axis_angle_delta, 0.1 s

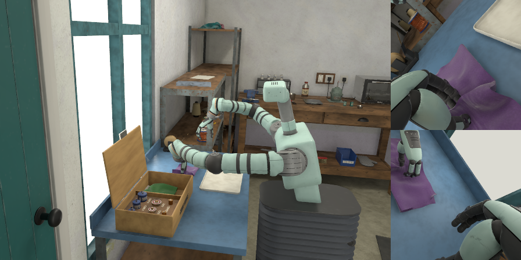R 533 -281 163, -17 -4 -98, 96 21 -18, 52, tips 13 7 104, 18 72 105, 4 72 105. L 622 -71 12, 0 0 -100, -1 100 0, 17, tips 13 -27 103, 17 -56 104, 4 -57 104. Base. Camera 291 1589 758, 16 -95 -28, -98 -17 3

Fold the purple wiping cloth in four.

right position: 0.1 0.0 -0.1; rotation: 0.16 0.98 0.08 0.1; gripper: 5.3; thumb: 0.0 0.0 0.0; index: 0.0 -0.1 0.0; middle: 0.0 0.0 0.0
left position: 0.1 0.1 -0.5; rotation: 0.88 0.43 -0.20 0.3; gripper: 3.7; thumb: 0.0 1.5 0.2; index: 0.0 -0.8 0.1; middle: 0.0 -0.5 0.1
base: 0.0 0.0 0.0
